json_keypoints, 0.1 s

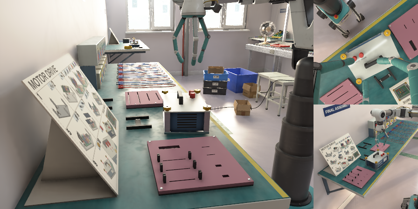R 508 -39 229, 0 0 -100, 97 26 0, 60, tips 0 -37 200, 32 18 200, -32 18 200. Base. Camera 876 765 361, -27 -91 -32, -96 29 -1
{"arm": {"points": [507.2, -39.2, 349.0, 468.9, -49.1, 228.8, 546.4, -28.3, 229.1], "thumb": [0.0, -36.6, 199.8], "index": [31.6, 18.2, 199.6], "middle": [-31.6, 18.2, 199.7]}, "base": [0.0, 0.0, 0.000]}

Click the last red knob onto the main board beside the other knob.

{"arm": {"points": [508.0, -38.7, 352.4, 469.5, -48.7, 232.3, 546.9, -27.9, 232.5], "thumb": [0.0, -36.5, 199.5], "index": [31.2, 18.2, 199.6], "middle": [-31.2, 18.2, 199.7]}}
